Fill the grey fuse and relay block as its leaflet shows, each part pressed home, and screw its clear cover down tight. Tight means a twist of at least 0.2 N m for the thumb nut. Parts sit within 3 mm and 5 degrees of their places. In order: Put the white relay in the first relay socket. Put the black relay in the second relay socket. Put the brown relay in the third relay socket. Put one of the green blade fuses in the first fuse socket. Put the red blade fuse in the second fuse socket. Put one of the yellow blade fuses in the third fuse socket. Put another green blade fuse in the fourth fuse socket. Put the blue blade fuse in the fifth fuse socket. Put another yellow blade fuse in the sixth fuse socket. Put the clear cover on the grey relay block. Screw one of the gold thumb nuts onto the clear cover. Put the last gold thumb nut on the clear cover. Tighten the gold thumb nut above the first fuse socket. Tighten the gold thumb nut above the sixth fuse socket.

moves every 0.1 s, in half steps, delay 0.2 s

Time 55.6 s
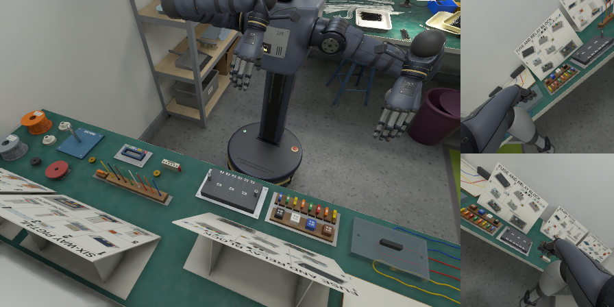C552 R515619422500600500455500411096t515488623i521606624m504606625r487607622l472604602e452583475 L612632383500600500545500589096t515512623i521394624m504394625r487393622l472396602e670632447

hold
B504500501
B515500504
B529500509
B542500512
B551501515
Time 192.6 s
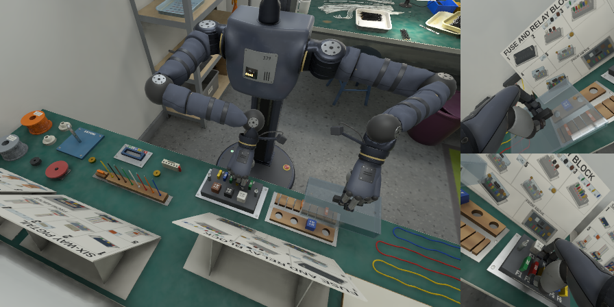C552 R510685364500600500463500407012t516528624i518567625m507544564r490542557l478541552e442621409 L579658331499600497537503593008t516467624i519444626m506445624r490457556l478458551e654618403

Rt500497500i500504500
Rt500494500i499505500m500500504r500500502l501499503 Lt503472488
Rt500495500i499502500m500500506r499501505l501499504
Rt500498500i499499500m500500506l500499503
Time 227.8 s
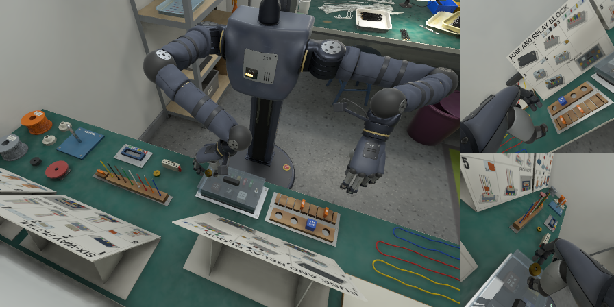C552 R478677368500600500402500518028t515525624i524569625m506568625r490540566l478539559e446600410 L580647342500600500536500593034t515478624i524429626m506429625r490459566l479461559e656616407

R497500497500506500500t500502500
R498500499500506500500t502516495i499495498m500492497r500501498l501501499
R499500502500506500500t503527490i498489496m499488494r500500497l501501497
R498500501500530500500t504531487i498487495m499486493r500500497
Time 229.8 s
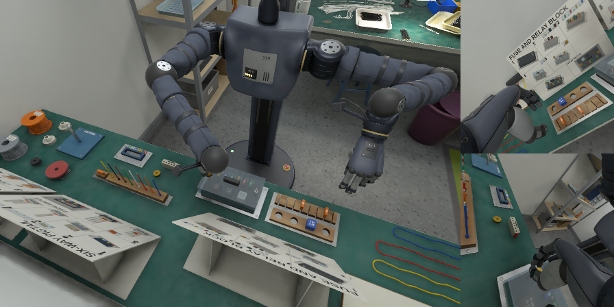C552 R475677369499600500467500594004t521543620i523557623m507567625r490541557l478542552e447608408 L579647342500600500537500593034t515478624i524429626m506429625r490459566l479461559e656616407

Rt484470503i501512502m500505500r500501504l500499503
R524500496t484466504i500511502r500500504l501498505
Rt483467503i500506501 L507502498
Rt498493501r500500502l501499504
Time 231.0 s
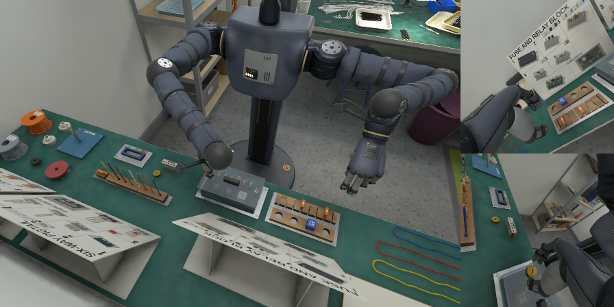C552 R477671369500600500466500594036t514521624i524572625m507573625r490541565l479539560e447603408 L580647341500600500536500593034t515478624i524429626m506429625r490459566l479461559e656616407

R482498504501532498500
R485502502499534498500
R482504504499536498500
R478506506499536498500
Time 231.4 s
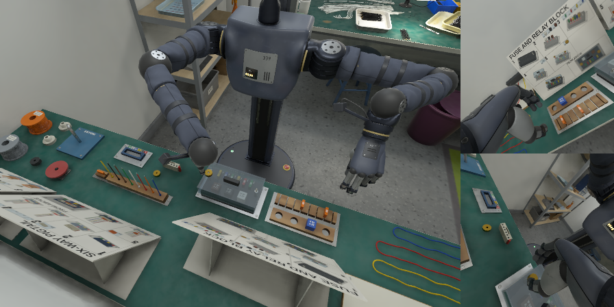C552 R472669370501600498487502599036t514521624i524572625m507573625r490541565l479539560e442602411 L580647341500600500536500593034t515478624i524429626m506429625r490459566l479461559e656616407

R473508507499536498500
R471508509499536498500
R471508507499538498500
R471508507499536498500
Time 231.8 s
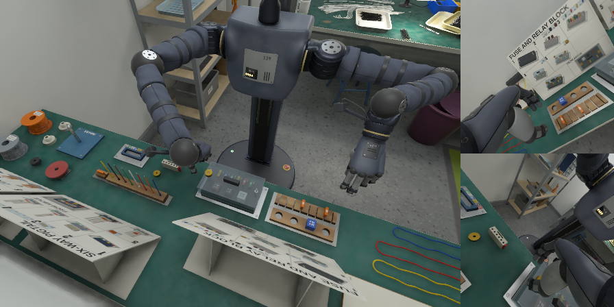C552 R467671371502600497515503599036t514521624i524572625m507573625r490541565l479539560e434603415 L580647341500600500536500593034t515478624i524429626m506429625r490459566l479461559e656616407

R471508507498536499500
R471508509498536499500
R471506509499536498500
R471506507497536497500
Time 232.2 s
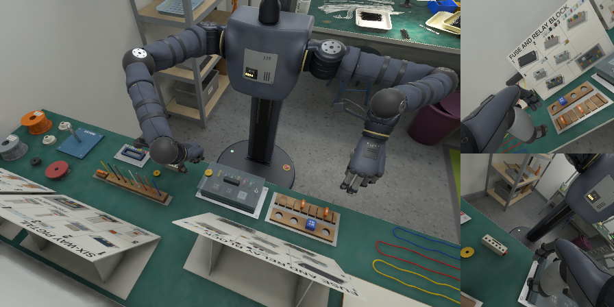C552 R461673372501600495542504591036t514521624i524572625m507573625r490541565l479539560e426605420 L580647341500600500536500593034t515478624i524429626m506429625r490459566l479461559e656616407

R471508507497536497500
R473508509499536498500
R473508507499536498500
R471508507498536499500
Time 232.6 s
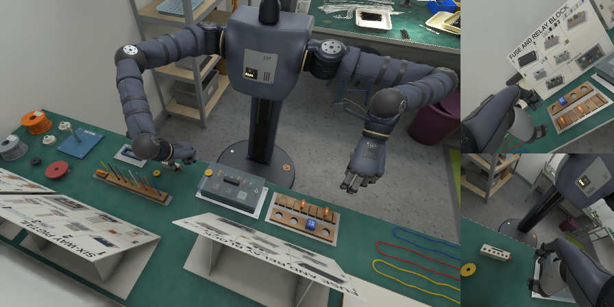C552 R454674374502600493568504573036t514521624i524572625m507573625r490541565l479539560e418606428 L580647341500600500536500593034t515478624i524429626m506429625r490459566l479461559e656616407

R471506507498536499500
R471506509499536498500
R471508509499536498500
R471508507499536498500
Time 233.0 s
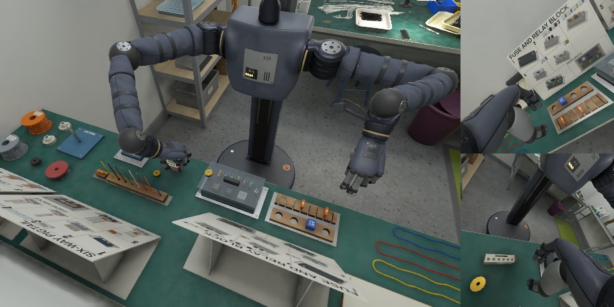C552 R447676376500600492586504552036t514521624i524572625m507573625r490541565l479539560e411607435 L580647341500600500536500593034t515478624i524429626m506429625r490459566l479461559e656616407

R471508507497538497500
R473508507496538499500
R473506507498536499500
R471506507499536498500
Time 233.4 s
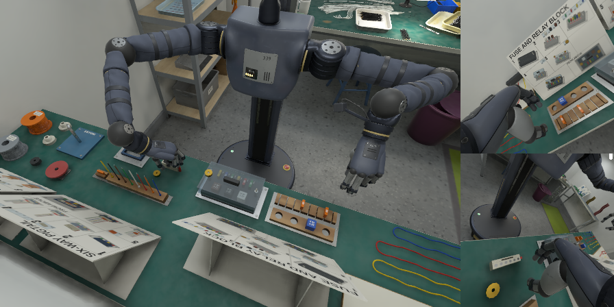C552 R442678377499600490596504529036t514521624i524572625m507573625r490541565l479539560e405608445 L580647341500600500536500593034t515478624i524429626m506429625r490459566l479461559e656616407

R471508507499536498500
R471508507499536498500
R473508507499536498500
R473508507496536499500
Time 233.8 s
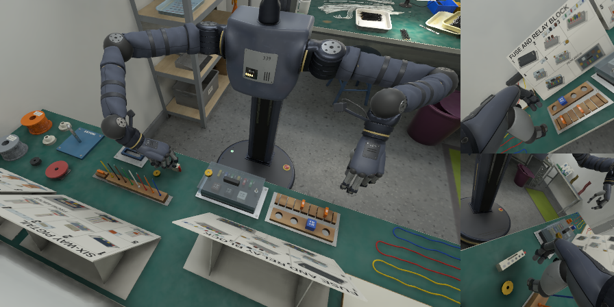C552 R435679378498599490600502501036t514521624i524572625m507573625r490541565l479539560e401608453 L580647341500600500536500593034t515478624i524429626m506429625r490459566l479461559e656616407

R475506508496536499500
R482504505499536498500
R491502502499536498500
R487508503498532499500e495490528
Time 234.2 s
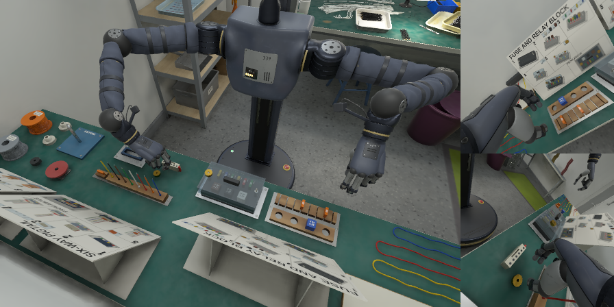C552 R430681380496599489596501474036t514521624i524572625m507573625r490541565l479539560e398609462 L580647342500600500536500593034t515478624i524429626m506429625r490459566l479461559e656616407

R478514506498524499500
R476526506498514499500
R480540505500506500500
R489538503
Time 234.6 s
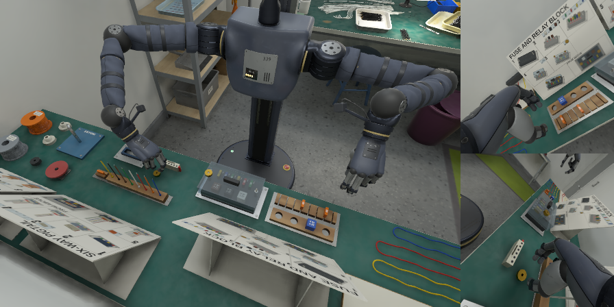C552 R426684380495599488590500456036t514521624i524572625m507573625r490541565l479539560e397609467 L580647342500600500536500593034t515478624i524429626m506429625r490459566l479461559e656617407

R498520501
hold
R500500500
hold
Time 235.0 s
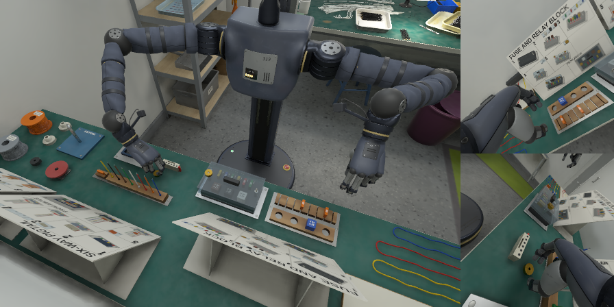C552 R425689381495599489590500455036t514521624i524572625m507573625r490541565l479539560e396611466 L580647341500600500536500593034t515478624i524429626m506429625r490459566l479461559e656617407

hold
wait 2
R504516501
R506532502t501504500i500497500m500496500
R504534501i500496500m500495500
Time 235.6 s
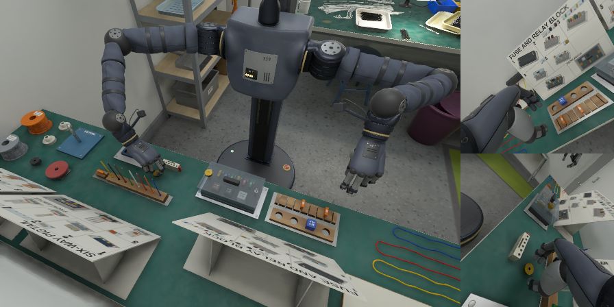C552 R425690381495599489590500456036t514521624i524572625m507573625r490541565l479539560e396611466 L580647342500600500536500593034t515478624i524429626m506429625r490459566l479461559e656617407

R502522499t500505500m500495500
R502510501t500504500i500496500m500495500
Rt500504500i500496500m500495500
Rt500504500i500496500m500495500
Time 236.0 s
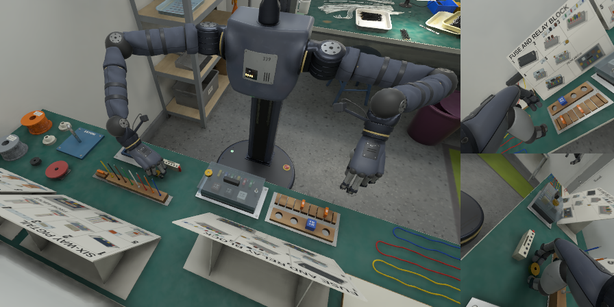C552 R426696381495599489590500455026t515526624i524568625m507567625r490541565l479539560e397614464 L580647341500600500536500593034t515478624i524429626m506429625r490459566l479461559e656617407

Rt500502500i500496500m500499500
Rt500499500i500496501
Rt500502499i500501500m500498499
Rt501510498i499498499m499494498r500500499l500500499
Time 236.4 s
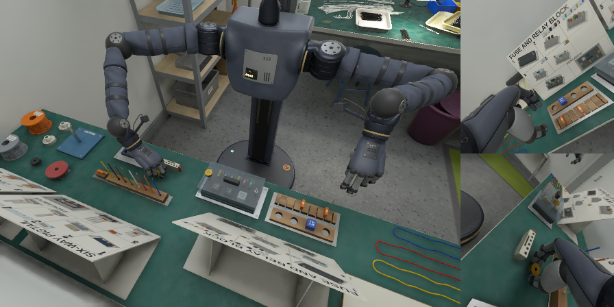C552 R426696381495599489590500456022t515527625i524564626m507565626r490541565l479539560e397614464 L580647341500600500536500593034t515478624i524429626m506429625r490459566l479461559e656617407

Rt501517496i499495498m499492497r500500497l501500497
Rt501512497i499495499m500494498
Rt501512496i499494498m500493497r500500497
R500496500t500513496i499493498m500492497r500500497l501500498
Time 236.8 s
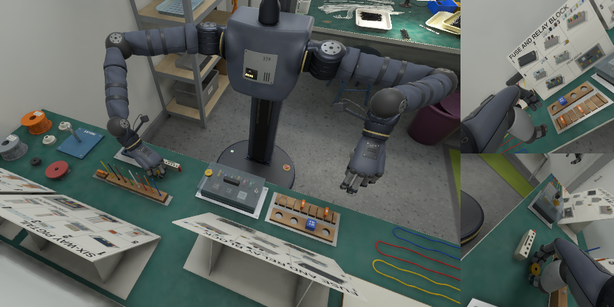C552 R426696381495599489590500456019t515530624i524564625m506564625r490541564l479539558e397614465 L580647342500600500536500593034t515478624i524429626m506429625r490459566l479461559e656617407

R500474500l500500498
R500448500r500500497l500500498
R500430500l500500498
R500422500r499501497l500501498
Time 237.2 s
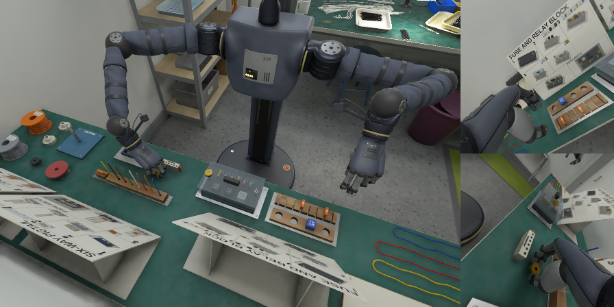C552 R426690381495599489590500456019t515530624i524564625m506564625r491540560l479539555e396611466 L580647341500600500536500593034t515478624i524429626m506429625r490459566l479461559e656617407

R500420500
R502422501
R506424500r500501498l500501498
R514428495e504470499
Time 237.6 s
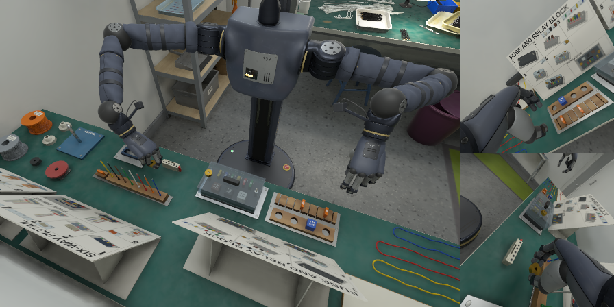C552 R426675381495599489590500456019t515530624i524563625m506564625r490541558l479540553e396605470 L580647342500600500536500593034t515478624i524429626m506429625r490459566l479461559e656617407

R541448486e508468486
R568470477e513470468
R586488474
R595496470
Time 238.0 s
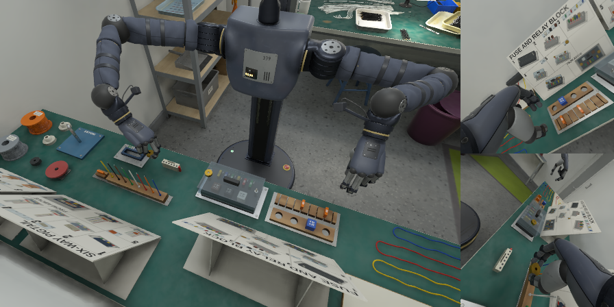C552 R432662379495599489590500456019t515530624i524563625m506564625r490542556l478541551e398599467 L580647342500600500536500593034t515478624i524429626m506429625r490459566l479461559e656616407

R600500469
R597500470t501515496i498493498m500491497r500501500l500501500
R597498470t501517494i498492497
R597498470t501519494i498491497m500490496
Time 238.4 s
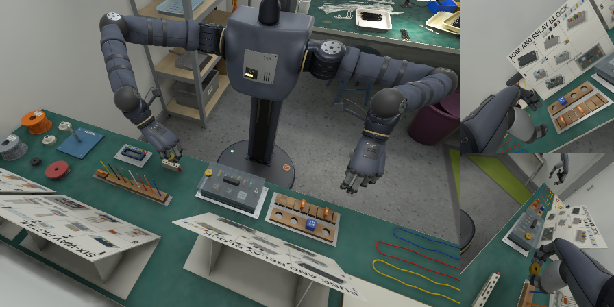C552 R453661372494599489590500456019t515530624i524563625m506564625r490542556l478541551e403594454 L580647342500600500536500593034t515478624i524429626m506429625r490459566l479461559e656616407

R597500470
R597500470t501518494
R598498468
R598498468
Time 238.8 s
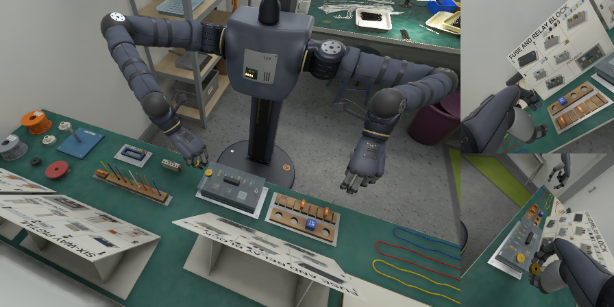C552 R474661366494599490590500456018t515530624i523563625m506563625r490543556l478542551e414588440 L580647341500600500536500593034t515478624i524429626m506429625r490459566l479461559e656616407

R597498470
R597500470
R597500470501500498500
R595500472
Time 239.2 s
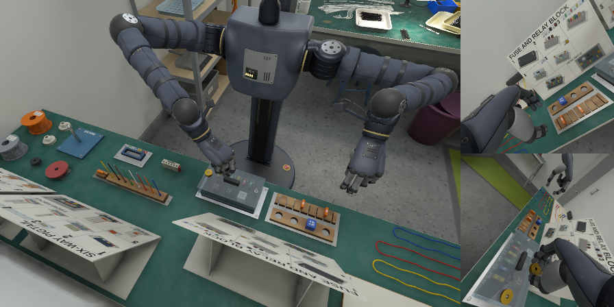C552 R496661359494599489590500456018t515530624i523563625m506563625r490543556l478542551e429584426 L580647341500600500536500593034t515478624i524429626m506429625r490459566l479461559e656616407

R583508475
R568520479
R543534487
R518540495
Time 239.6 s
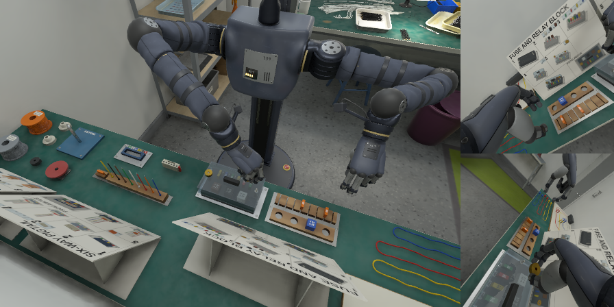C552 R515663353495599490590500456018t515530624i523563625m506563625r490543556l478542551e444584416 L580647341500600500536500593034t515478624i524429626m506429625r490459566l479461559e656616407

R505528497
R500512500
R499504502
hold
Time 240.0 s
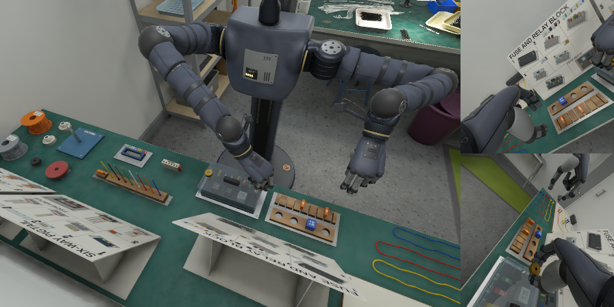C552 R520669351495599490590500456018t515530624i523563625m506563625r490543556l478542551e447586414 L580647341500600500536500593034t515478624i524429626m506429625r490459566l479461559e656616407

hold
hold
hold
R497508503498500499500
R497516505
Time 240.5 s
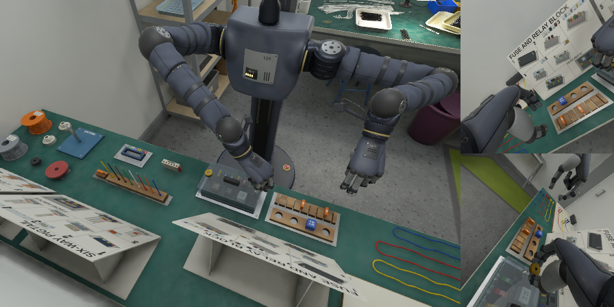C552 R520670352495599490590500456018t515530624i523563625m506563625r490543556l478542551e447586414 L580647341500600500536500593034t515478624i524429626m506429625r490459566l479461559e656616407

R497516503498500499500
R499514502
R500514500
R500512500
